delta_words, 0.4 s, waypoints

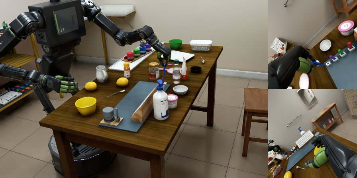R -377 602 1343, 88 26 40, 41 1 -91, 66, tips 15 6 124, 21 87 125, 4 87 125, -12 87 122, -27 88 110. L 132 620 1524, 6 99 13, -91 0 42, 0, tips 15 -36 124, 19 -53 126, 6 -45 62, -10 -42 56, -22 -41 51. Base. Camera 1514, -4 45 89, 100 9 0

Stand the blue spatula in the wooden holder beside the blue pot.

R right 0 open 1t500501500m500501500r500500500l500501500 L right 8 up 22 away 95 cw 2t504486495i501514494m500500500r500499499l500500500 B500500500
